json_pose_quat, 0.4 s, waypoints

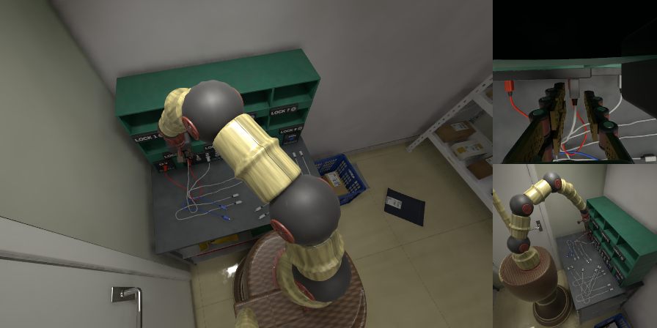R 631 307 970, 20 0 -98, 1 -100 1, 25. Base. Camera 44 179 1824, 48 -13 -87, -26 -97 0
{"arm": {"position": [0.631, 0.307, 0.970], "rotation": [0.002, 0.995, 0.007, 0.098], "gripper": 0.025}, "base": [0.000, 0.000, 0.000]}

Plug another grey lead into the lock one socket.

{"arm": {"position": [0.606, 0.300, 0.993], "rotation": [0.005, 0.995, -0.020, 0.097]}}
